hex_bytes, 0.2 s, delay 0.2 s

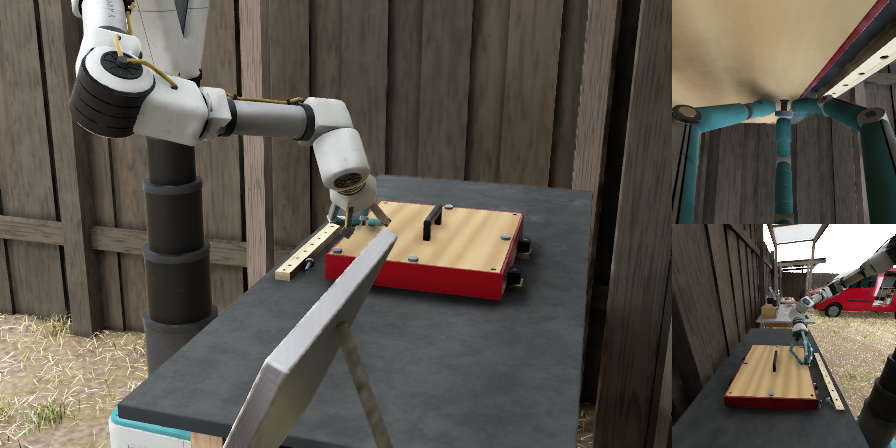R 55 445 1481, 15 56 81, -80 -41 44, 13, tips 0 -16 199, 13 7 200, -7 4 199. Base. Camera 521, 0 30 96, 100 0 0

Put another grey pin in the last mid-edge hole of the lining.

8027FE803800800800EB68007F47FA7F38127FE774852835800800800
